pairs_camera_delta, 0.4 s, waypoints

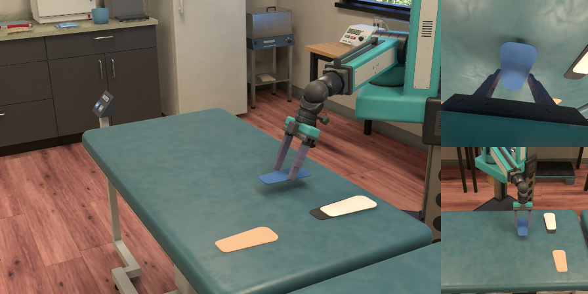R 204 77 1832, -35 92 16, 44 32 -84, 76. Camera 799, -3 -93 -36

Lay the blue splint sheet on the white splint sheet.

position x=+129 y=+31 z=-79 rotation rx=-0.2 ry=+0.0 rz=-0.4 grip=-5
